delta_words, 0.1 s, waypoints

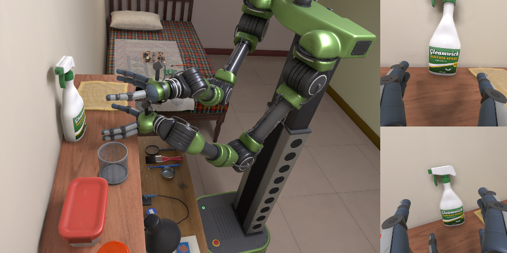R -153 490 747, -100 0 0, 0 11 99, 126, tips 0 -75 146, 12 74 147, -12 74 146. L -176 629 759, -100 7 -1, -1 0 100, 126, tips 0 75 146, 12 -74 147, -12 -74 147. Camera 1296, 8 63 77, 99 -12 0

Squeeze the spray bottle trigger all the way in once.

R right 0 tipaway 0 close 1t500501500i500500500m500500500 L right 19 up 2 tipaway 0t500500500i500501500m500501500
